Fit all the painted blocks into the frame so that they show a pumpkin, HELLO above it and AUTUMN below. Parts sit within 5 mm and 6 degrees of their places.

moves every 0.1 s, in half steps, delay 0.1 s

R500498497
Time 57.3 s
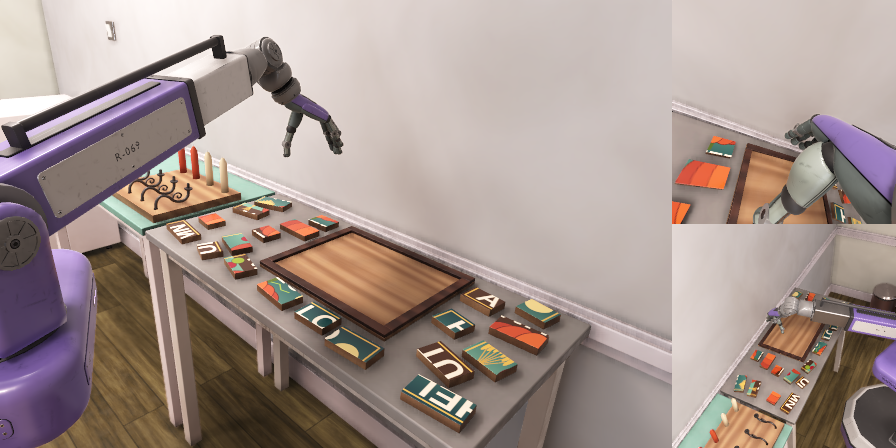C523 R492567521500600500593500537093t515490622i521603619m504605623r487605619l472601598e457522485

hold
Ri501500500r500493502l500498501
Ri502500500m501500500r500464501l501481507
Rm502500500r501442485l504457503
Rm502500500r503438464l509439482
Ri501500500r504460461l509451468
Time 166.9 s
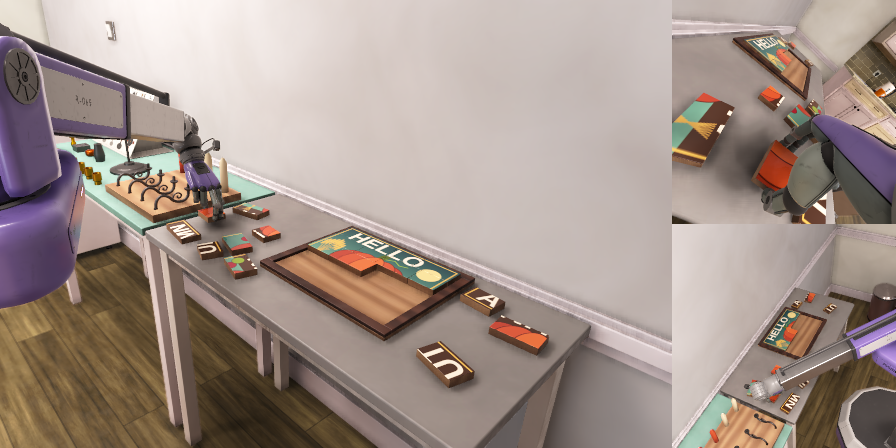C523 R426615549500600500563500423059t515510622i523583623m506583623r492528566l483531557e405557543

R558460459500450500500
R570474449500440500500
R576486444501434499500
R578494442501430499500
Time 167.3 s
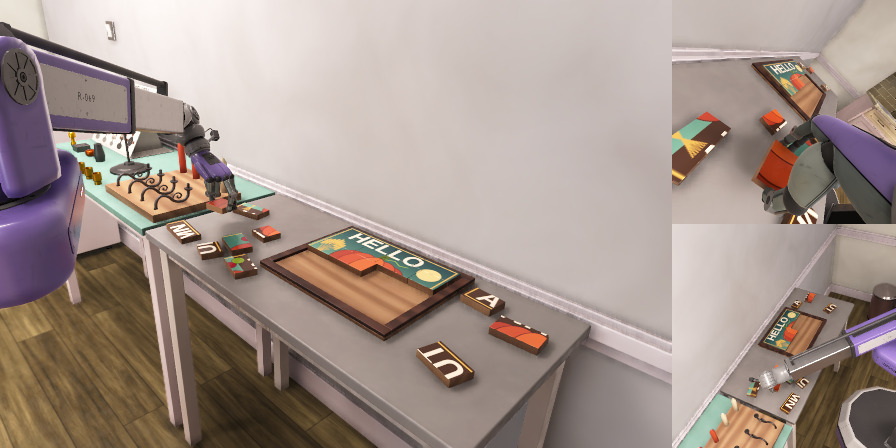C523 R437608541499600500586500448058t515510622i523584623m506584623r492528565l483531557e411551525

R578498442501430499500
R579498444501430499500
R581500442501430499500
R581500442501430499500
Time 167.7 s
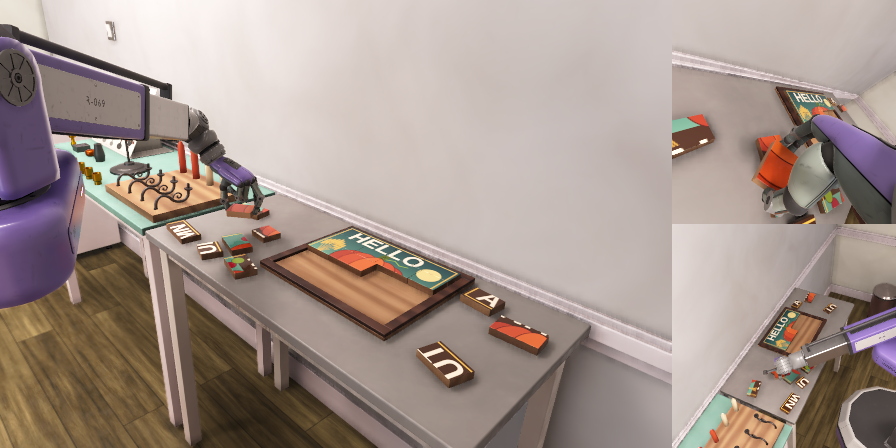C523 R450608532499600500599501487058t515510622i523584623m506584623r492528565l483531557e419550508

R578498442501432499500
R578498442501432499500
R579500441501430499500
R581500442501430499500
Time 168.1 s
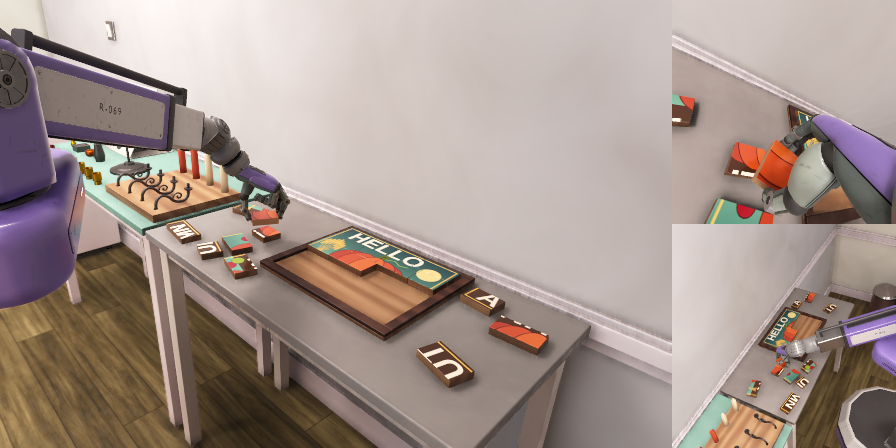C523 R467608520500600500593501538058t515510622i523584623m506584623r492528565l483531557e438549481

R579500444501430501500
R579500444501432501500
R581498442501432499500
R581498442501430499500
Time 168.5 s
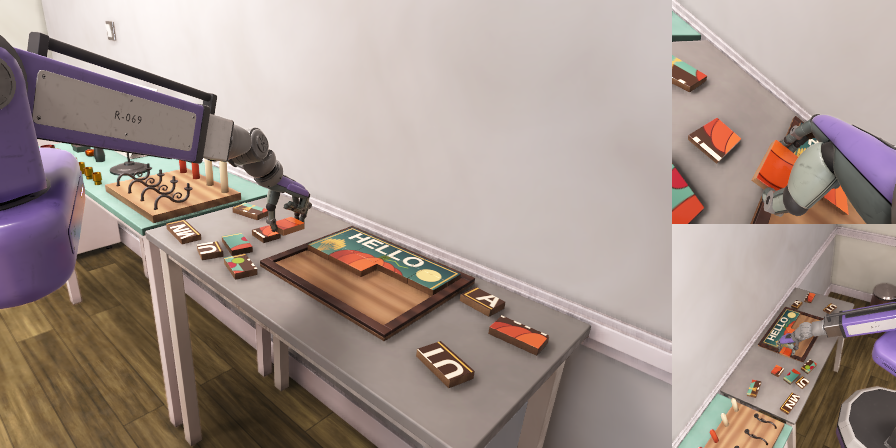C523 R482608510498600500566501575058t515510622i523584623m506584623r492528565l483531557e457549464

R581498442501430499500
R579498444501428499500
R578498445501428499500
R578498445501430499500
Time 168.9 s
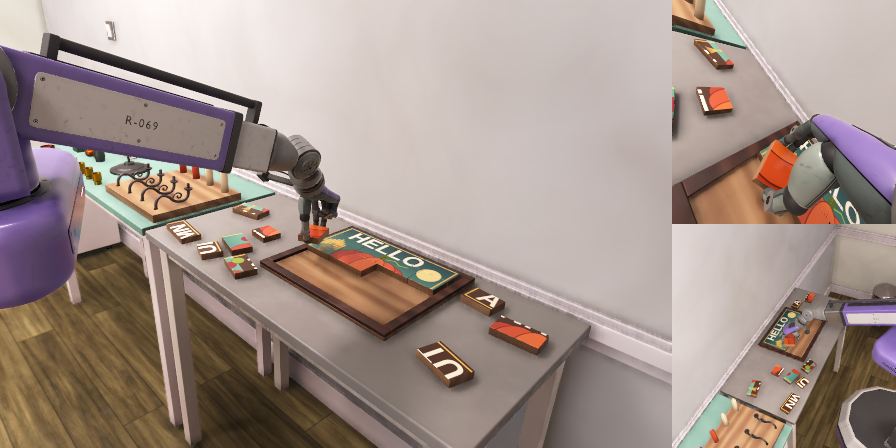C523 R498608499499600500525500597058t515510622i523584623m506584623r492528565l483531557e481550453

R578498445500430500500
R578498442500430500500
R576502444500430500500
R578508442500430500500
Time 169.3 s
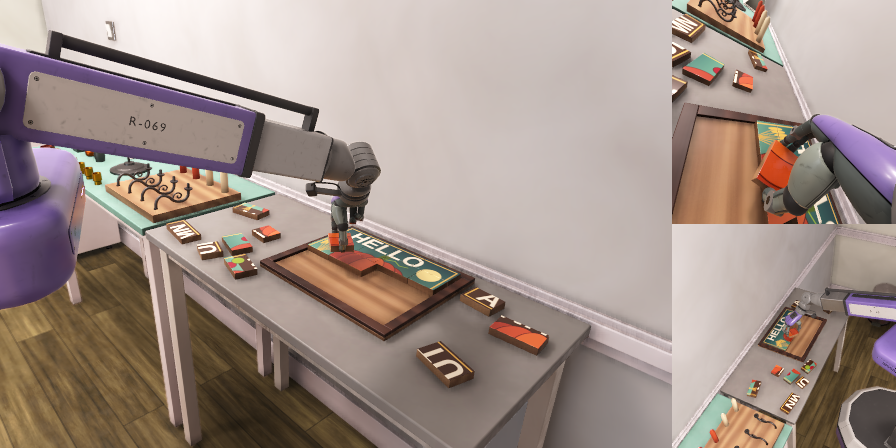C523 R513608488500600501479499598058t515510622i523584623m506584623r492528565l483531557e505551448

R575516445499434499500
R568524452499440499500
R552528462497452500500
R536524474497466500500
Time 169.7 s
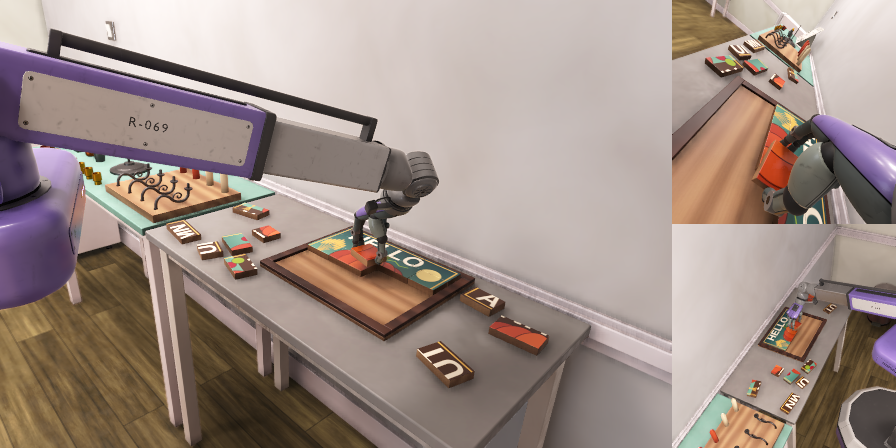C523 R526612479500600501441499581058t515510622i523584623m506584623r492528565l483531557e527555446

R520514483499480501500
R507506493
R500500497
hold
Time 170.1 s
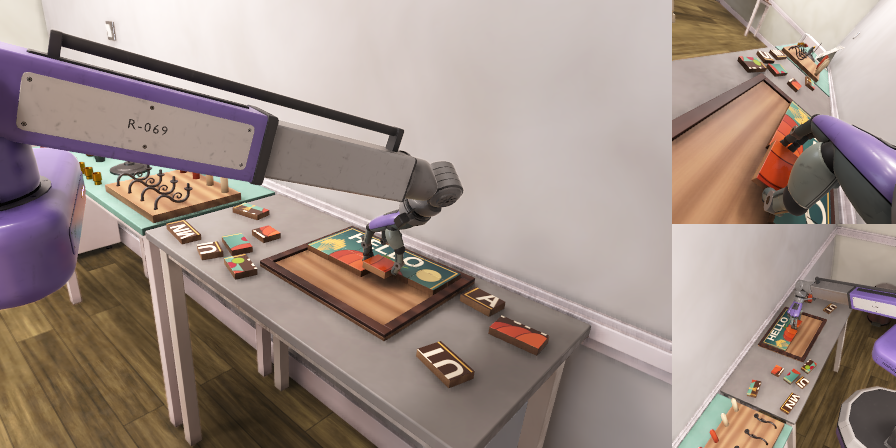C523 R530615476499600501431499573058t515510622i523584623m506584623r492528565l483531557e531558447

hold
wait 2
R497498500
hold
hold
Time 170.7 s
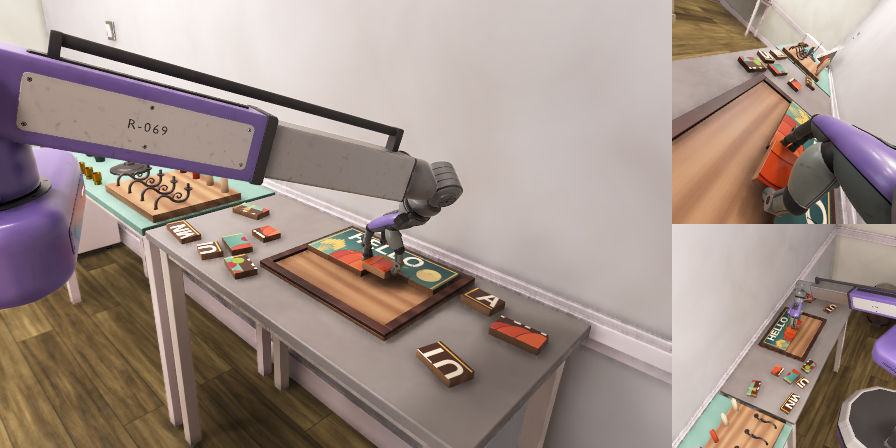C523 R530615476499600500431499573058t515510622i523584623m506584623r492528565l483531557e531557447

hold
R499508493510502502500
R497518489520502506500
R499522487524500510500
R503520492521500513500
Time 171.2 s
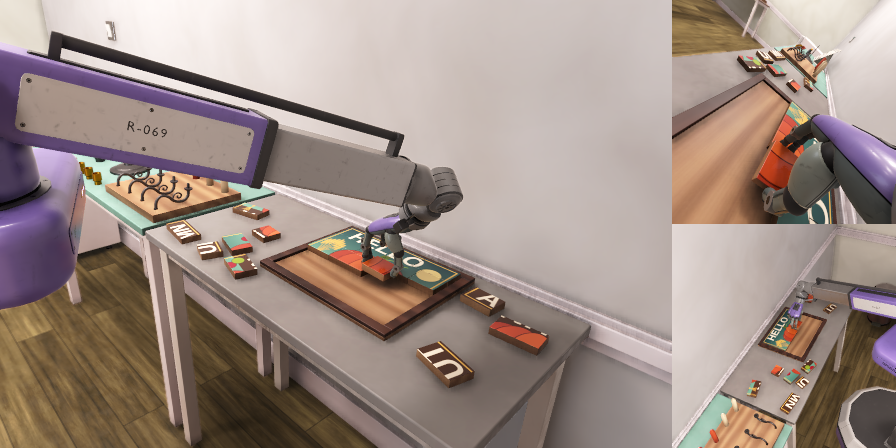C523 R530617475497600508432492573058t515510622i523584623m506584623r492528565l483531557e532562442

R503512500512500510500
R503506506506500506500t500509499i500495500m500496500
Rt500503500i500498500m500499500r500500499
R498500504t500499500i500501500m500501500r500501500
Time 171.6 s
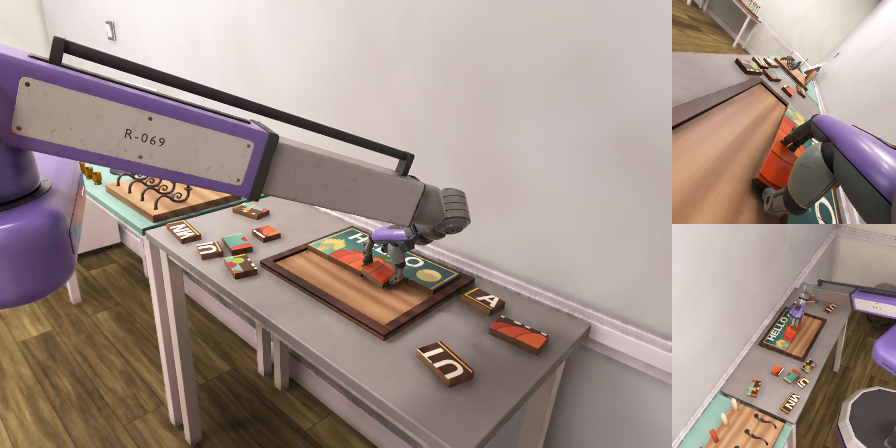C523 R530620476491598516433482572059t515510622i523584623m506584623r492528565l483531557e535566441

Rr499500500
Rt500499500i500501500m500501500r500500499
R499498499i500502500m500502500r500500499
Rt500498500i500504500m500503500
Rt500497500i500505500m500504500
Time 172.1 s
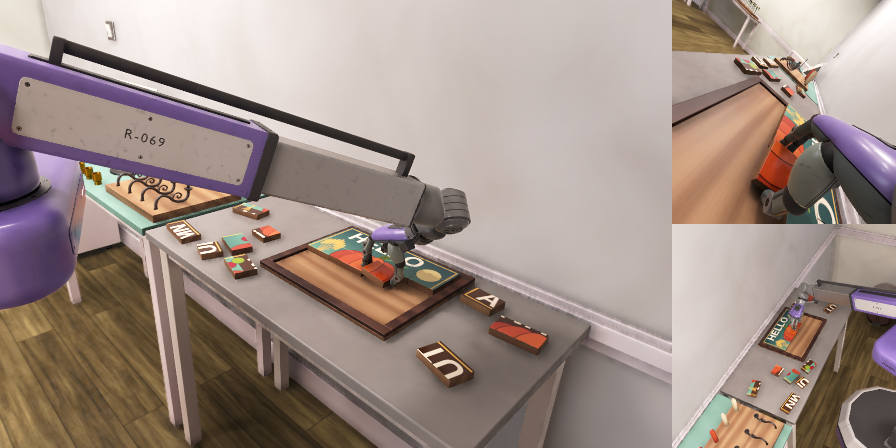C523 R530620476491598516433482572064t515507622i523587623m506586623r492528565l483531557e535566441

Rt500497499i500502500
hold
Ri500499500
Rr499501504l500500506
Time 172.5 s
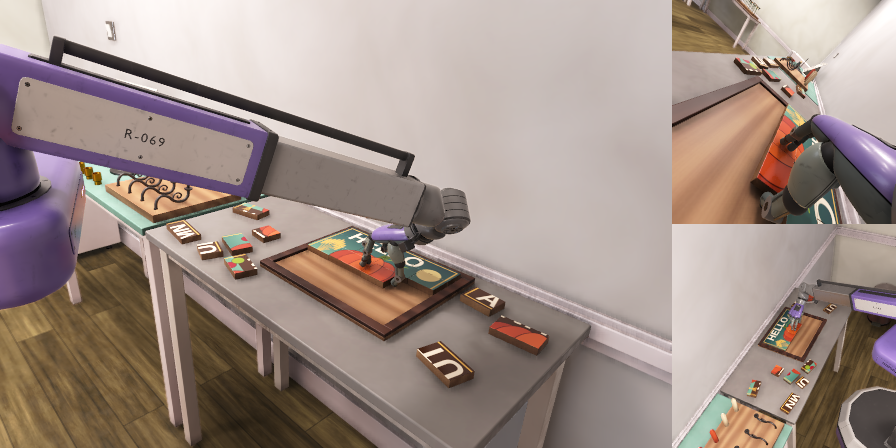C523 R530620477491598516433482572069t515505622i523589623m506589623r492528565l483531557e535566441

Rt500501500r499501506l499500505
Ri500501500l499501510
Rr500501503l499501506
R502496496r500501503l500501505
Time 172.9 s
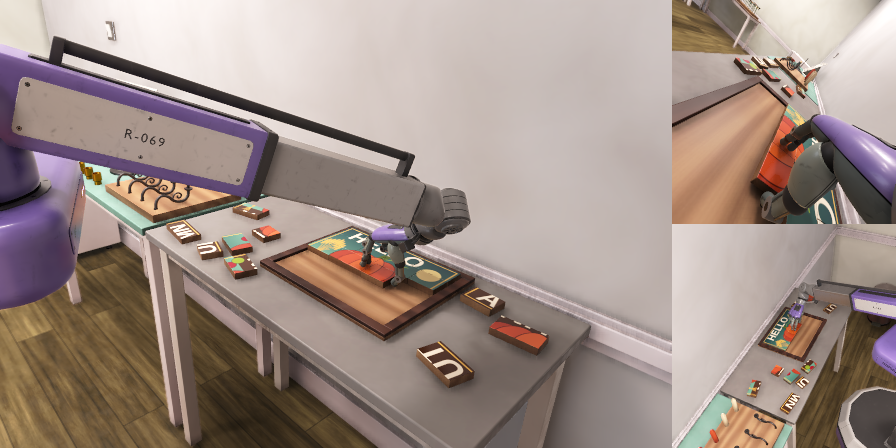C523 R530620476491598516433482572069t515505622i523589623m506589623r492530572l482531565e535566441

R503496494r500501503
R503496494r500501503l500501502
Rr500501503l500501502
Rr500501503l500501502
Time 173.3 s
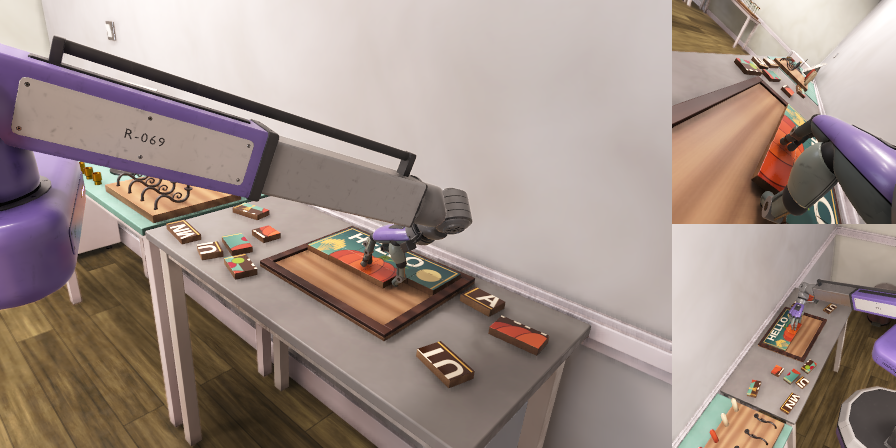C523 R531619476491598516433482572069t515506622i523589623m506589623r492531577l482533569e535566441

Rl500500503
hold
R499490499
R499474499
R493462501500498500500
R481456507500492500500l501500500
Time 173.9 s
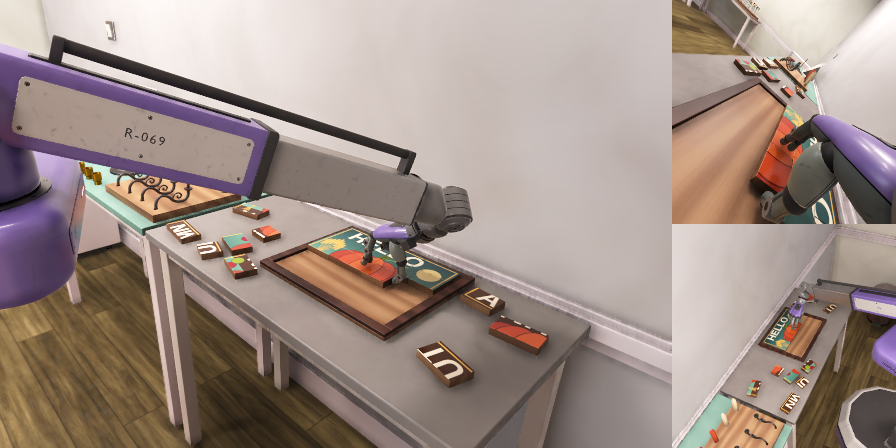C523 R531617476491598516433482572069t515506622i523589623m506589623r492532578l481532571e535563441

R461458517499482499500t500502500i500498500m500497500
R434464530497472497500t500503500i500497500m500495500
R408474543496460496500t500503500i500496500
R390480553494452497500t500503500i500497500
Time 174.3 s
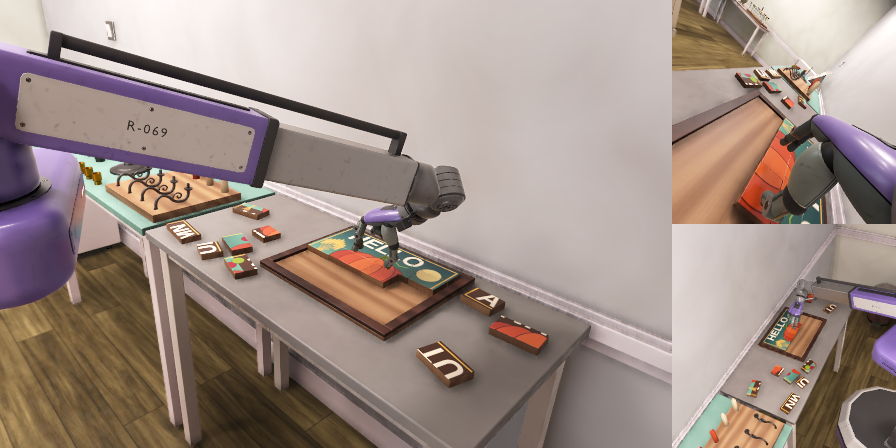C523 R522610480490599513423484562064t515508622i523587623m506586623r492532578l482532570e527556450

R381488558496446496500r500500499
R377494559494444494500t500507500i500496500m500496499r500499496l501500498
R374498559496444493500t500501500i500499500m500499500r499500500l500500501
R374498559497446494500t500502500i500498500m500499500r499500500l500500501
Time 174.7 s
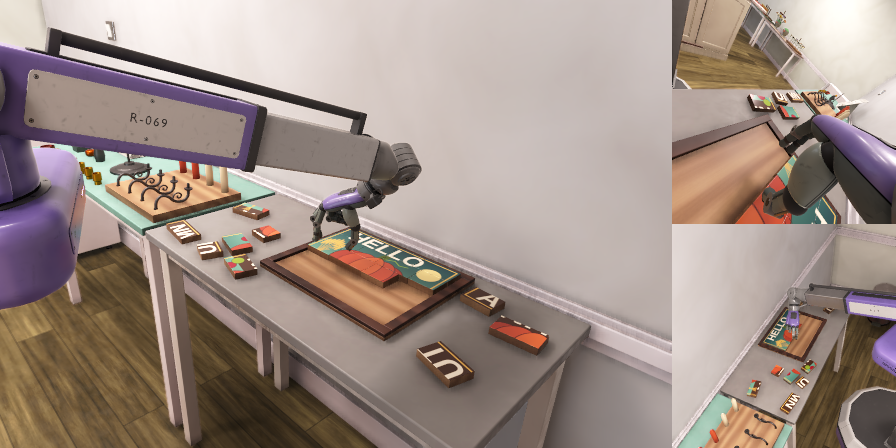C523 R499608491491599506406490531056t515512622i523583623m506583622r492531577l482532569e509553471

R376498558497446494500t500498500i500502500m500502500r500500501
R374498559497444494500
R376502558499446493500i500501500
R376508558500446494500
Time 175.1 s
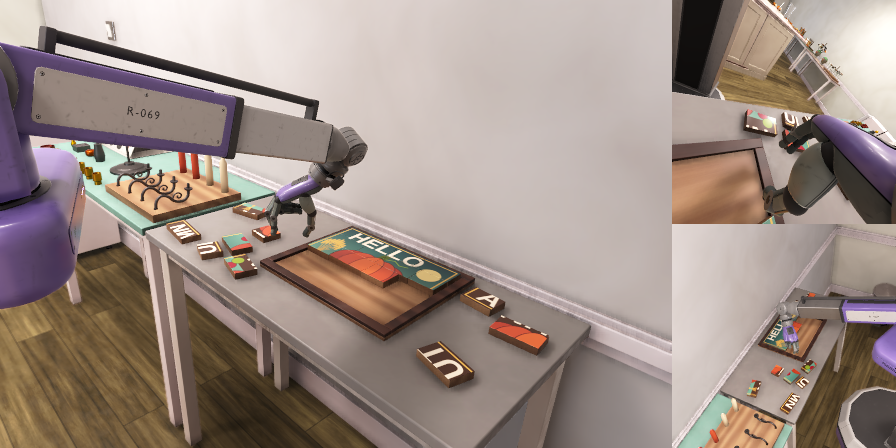C523 R478608501494600501400494500057t515511622i523584623m506584623r491531578l482532570e493552486

R381516555500448494500
R393524550502452496500
R417528538502464496500
R441524526501474499500
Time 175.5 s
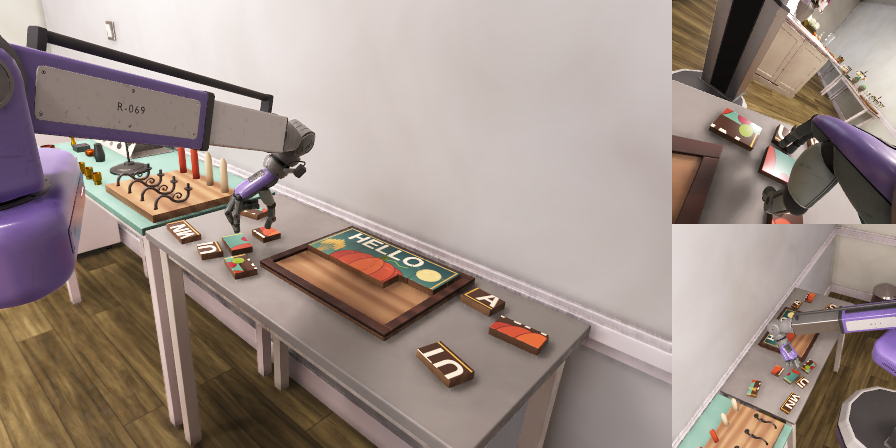C523 R453612513499600500407499462058t515511622i523584623m506584622r492531578l482532571e465555507

R469516513501486499500
R489506505
R497500500
hold
